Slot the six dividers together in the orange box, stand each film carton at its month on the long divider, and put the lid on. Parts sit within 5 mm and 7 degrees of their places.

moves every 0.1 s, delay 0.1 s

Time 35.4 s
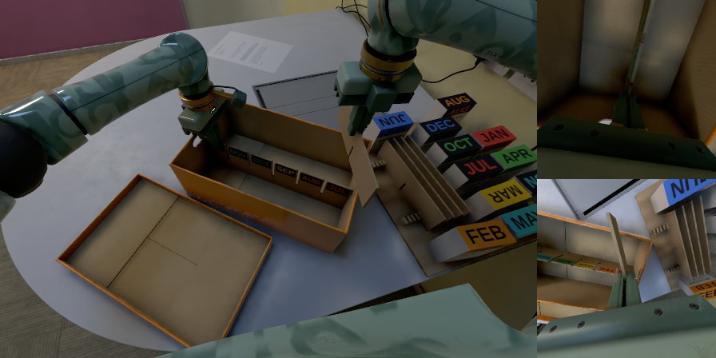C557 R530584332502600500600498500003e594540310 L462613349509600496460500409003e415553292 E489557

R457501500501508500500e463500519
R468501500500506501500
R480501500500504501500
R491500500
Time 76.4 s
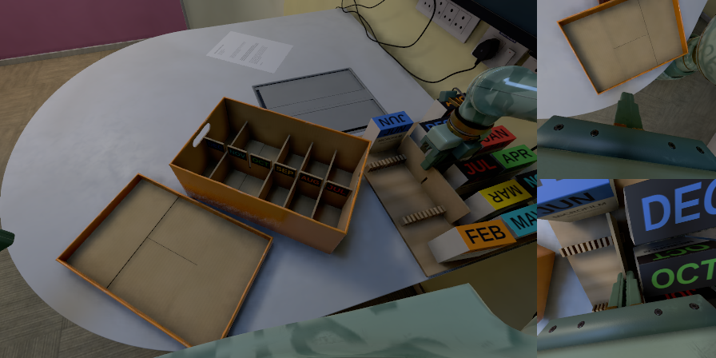C557 R592619337500600499596500528003e624541276 L402581277525597497545486412000e357533214 E489557

R499493499
R499484499
R499471500
R499460500
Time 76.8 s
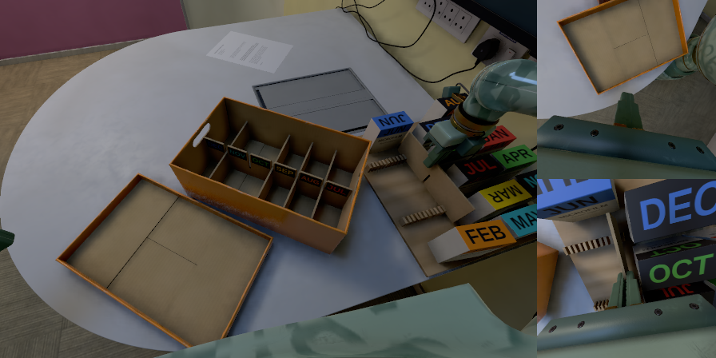C557 R591613337500600500596500528003e625540275 L402581277525597497545486412000e357533214 E489557

R500452499
R500447499
R495446500
R488450501
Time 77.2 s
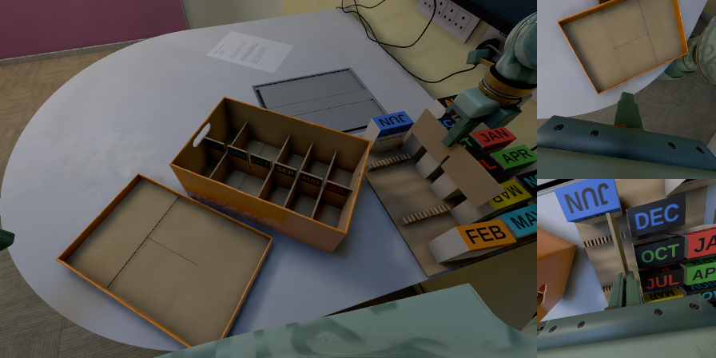C557 R590592337500600500596501528003e626536273 L402581277525597497545486412000e357533214 E489557

R471467502499503500500
R455484503500506500500
R446495504500506500500e482499533
R445499504500506500500
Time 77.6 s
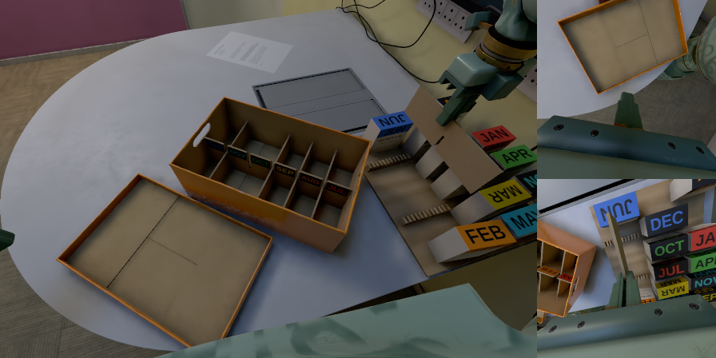C557 R577582338500600500597500523003e623536280 L402581277525597497545486412000e357533214 E489557

R445500504500506500500
R445501503500506501500
R445501503500506501500
R445501503500506501500
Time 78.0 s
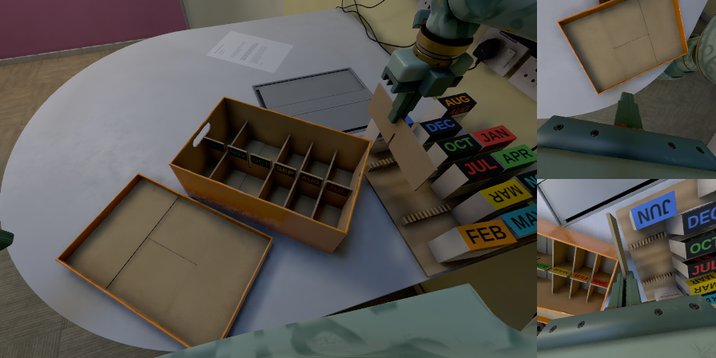C557 R551583340500600500599500513003e609535298 L402581277525597497545486412000e357533214 E489557

R446501504501505500500
R446500504501505500500
R445501504500506501500
R445501503500506501500
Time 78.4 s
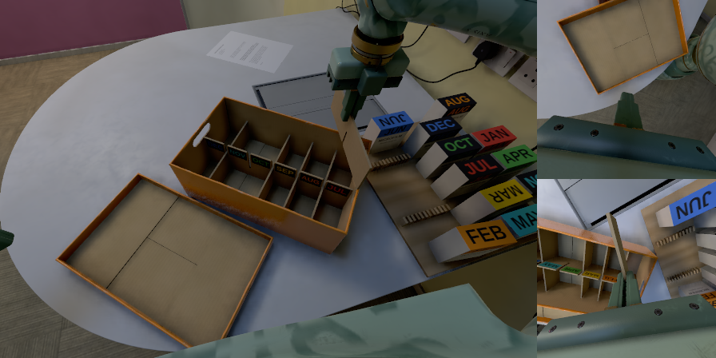C557 R528583342501600500600499504003e593533311 L402581277525597497545486412000e357533214 E489557

R445501503501506501500
R445500504501506501500
R446500504500506500500
R447500504500505500500e450500511
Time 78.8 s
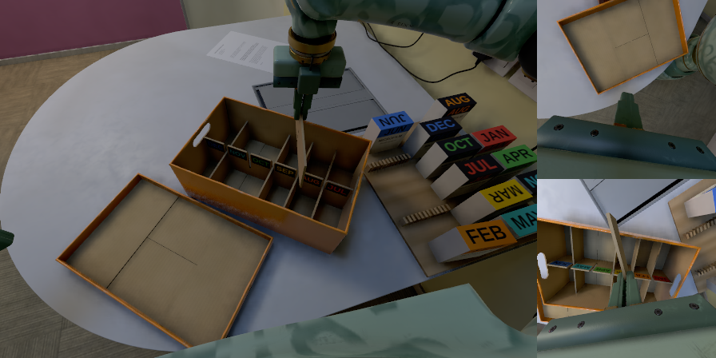C557 R504584343501600500600499495003e572531319 L402581277525597497545486412000e357533214 E489557

R450501504501505501500e454502507
R456501503501505501500e459502504
R468501502
R480500502501502501500
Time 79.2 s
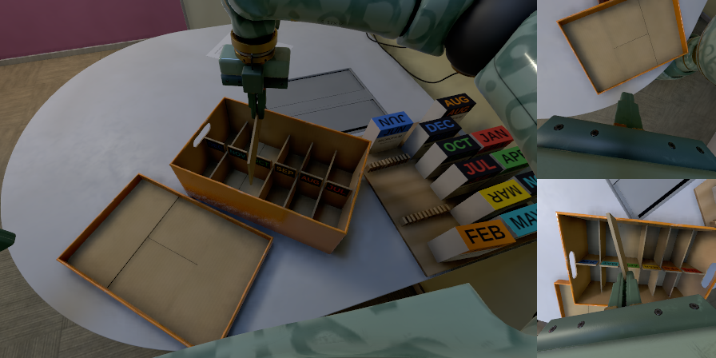C557 R487584345501600500599499489003e557532321 L402581277525597497545486412000e357533214 E489557

R491499501
R497499500
hold
hold
R501500500
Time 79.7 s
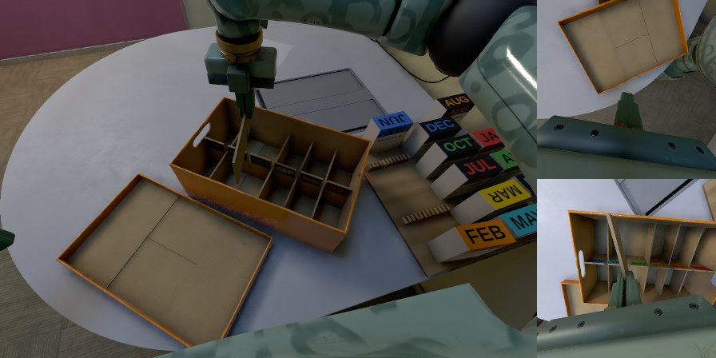C557 R483584345500600501599500488003e552532321 L402581277525597497545486412000e357533214 E489557

hold
hold
hold
R500506499500500499500
R501512499499501498500
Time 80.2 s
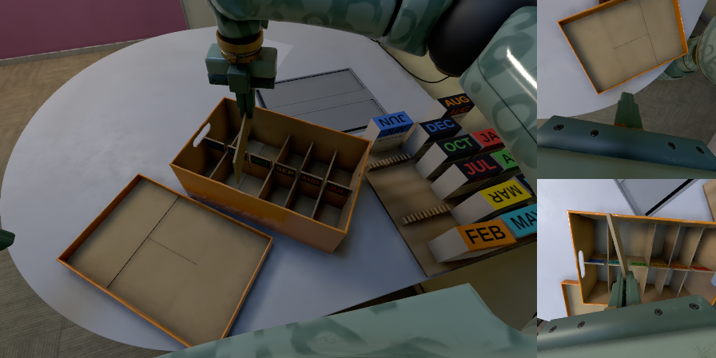C557 R483585345500600501599500488003e552533321 L402581277525597497545486412000e357533214 E489557

R501514499499504499500
R501512499500507500500
R502510499501512500500
R503509499501516500500
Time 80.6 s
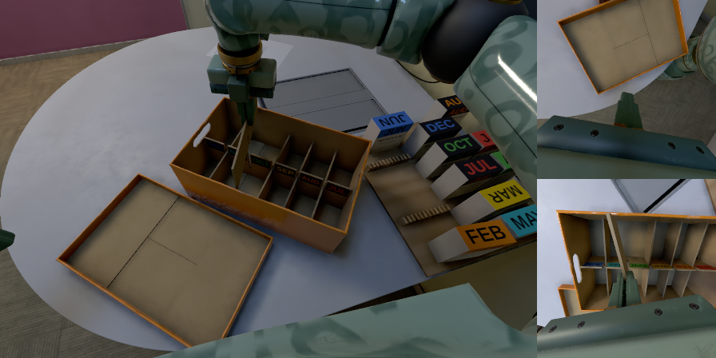C557 R484590345502600501598498481003e552535321 L402581277525597497545486412000e357533214 E489557

R503509499500516500500
R503509499500513500500
R502512500500508500500
R501515500
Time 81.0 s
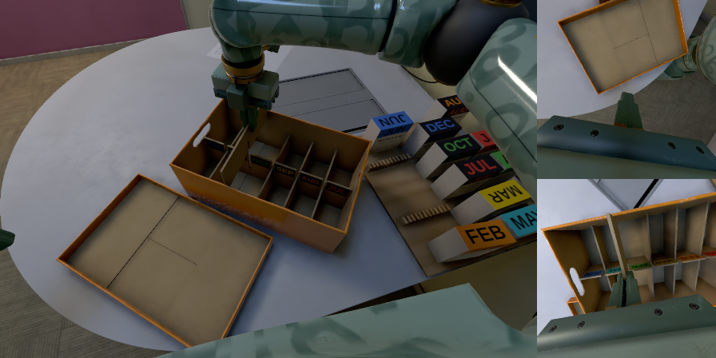C557 R485595345502600501592498460003e553536321 L402581277525597497545486412000e357533214 E489557

R500518499
R500519499
R500520499
R500519500
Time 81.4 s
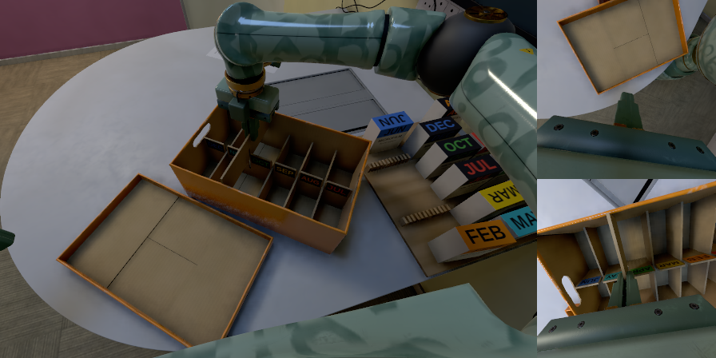C557 R485603345502600501591498459003e552541321 L402581277525597497545486412000e357533214 E489557

R500522500
R501523500
R501524500
R500522500
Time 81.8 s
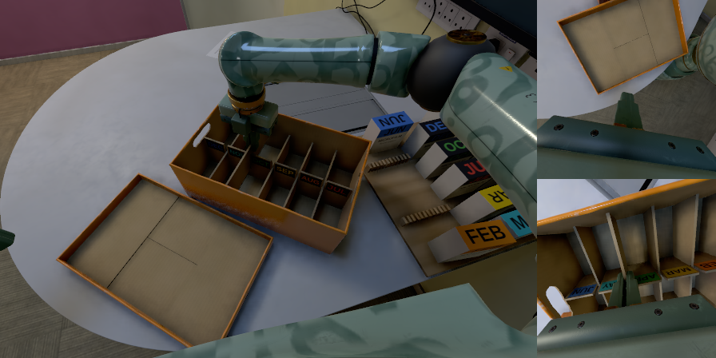C557 R485611345502600501591498460003e552545321 L402581277525597497545486412000e357533214 E489557

R500518500
R500512499
R500506499500501501500
hold
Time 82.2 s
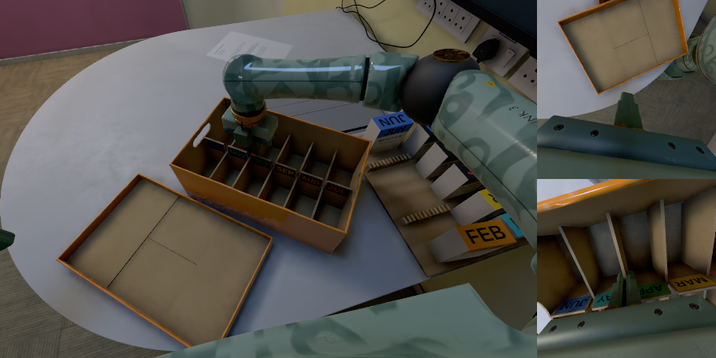C557 R485619345502600501591498460003e551550320 L402581277525597497545486412000e357533214 E489557

hold
hold
hold
hold
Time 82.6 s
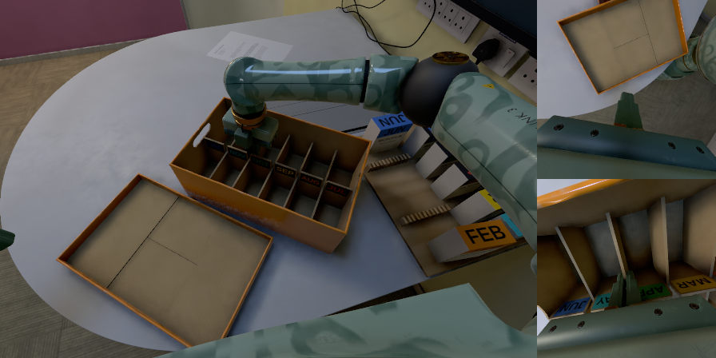C557 R485619345502600501591499459003e551551320 L402581277525597497545486412000e357533214 E489557

hold
R500499500500500500510
hold
hold
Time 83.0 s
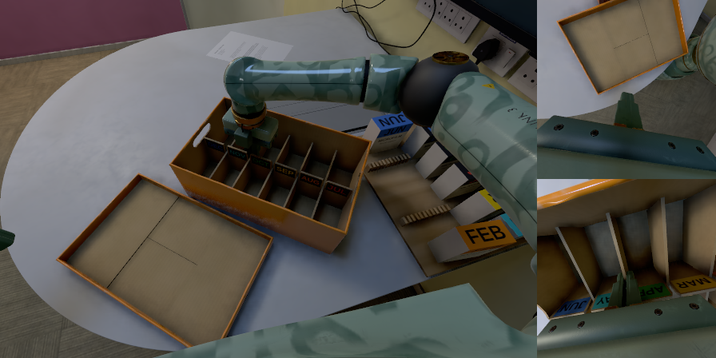C557 R485619345502600500591499459013e551551320 L402581277525597497545486412000e357533214 E489557

hold
R500496499
R500489499
R501479500
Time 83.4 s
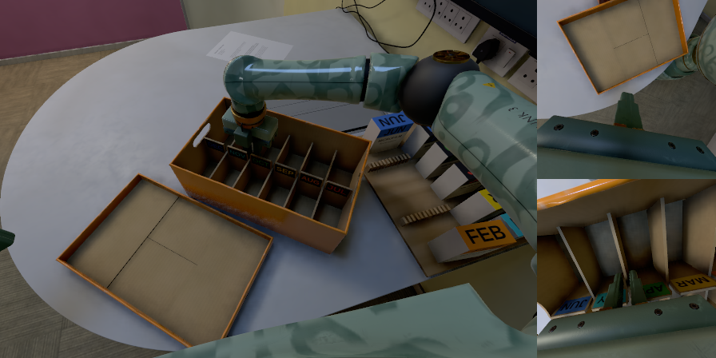C557 R485617345502600501591499459013e551549320 L402581277525597497545486412000e357533214 E489557

R501469500
R501459500
R501451499
R511454499500502499540
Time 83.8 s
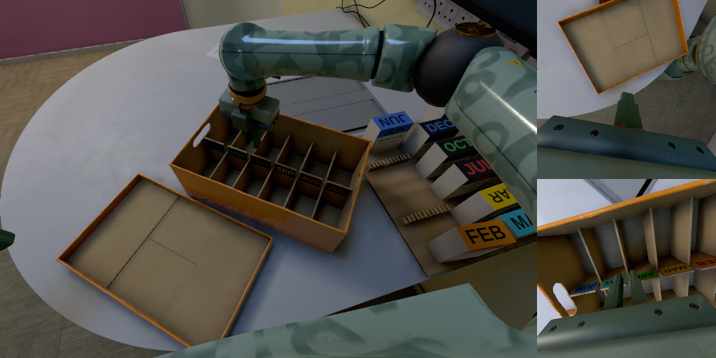C557 R485601345502600501591499459013e553539321 L402581277525597497545486412000e357533214 E489557

R527466500500505499540
R542482500499509500529
R551494500499511500500e547497494
R555500500499512500500
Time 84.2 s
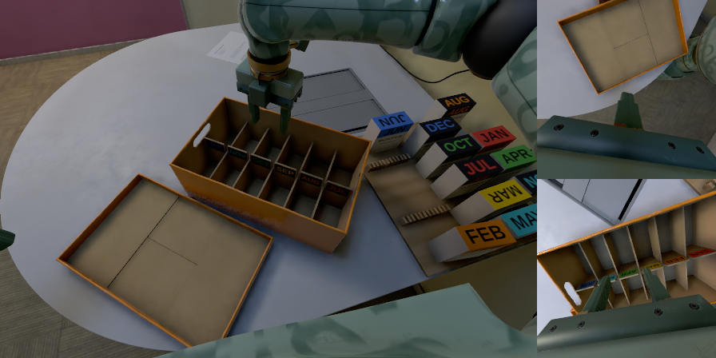C557 R500592345502600501586499449056e568533320 L402581277525597497545486412000e357533214 E489557

R556502500500512500500
R557502500500512500500
R557503500499512500500
R556502500499512500500
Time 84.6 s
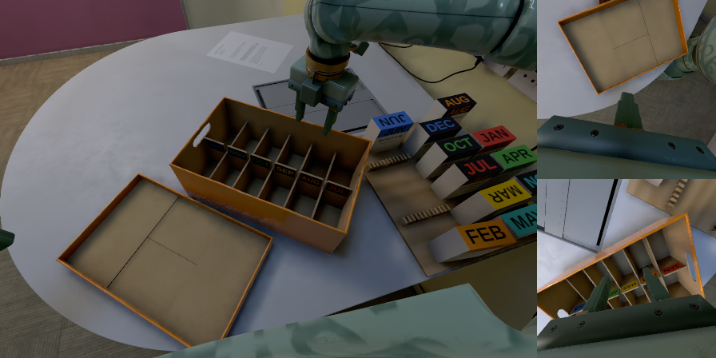C557 R524592345501600500576499435056e589533313 L402581277525597497545486412000e357533214 E489557

R556502500500512499500
R556502500500512499500
R556502500499512500500
R555501500499512500500
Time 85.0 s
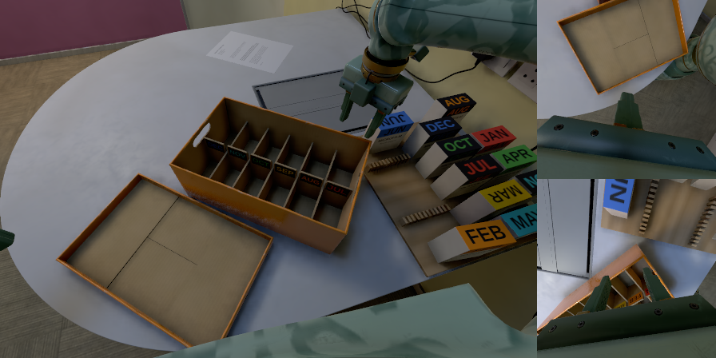C557 R548593345501600500563499422056e605533302 L402581277525597497545486412000e357533214 E489557

R555501500500512500500
R555501500500512499500
R556502500500512499500
R555502500500512500500
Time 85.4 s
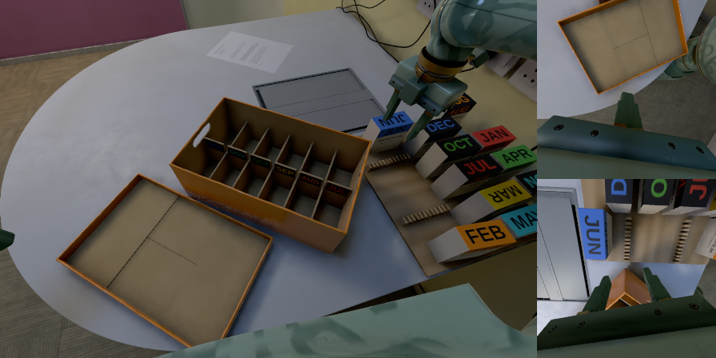C557 R571594345501600499548499412056e617534290 L402581277525597497545486412000e357533214 E489557

R555501500500511500500
R554502500500512500500
R551504500500513499500
R545510500500510499500
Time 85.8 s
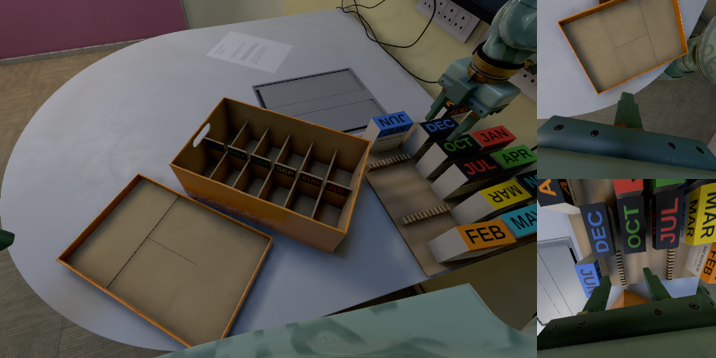C557 R594595345500600499532499405056e623535279 L402581277525597497545486412000e357533214 E489557

R539519500500505500500
R530522500
R519518500
R509511500500500499500
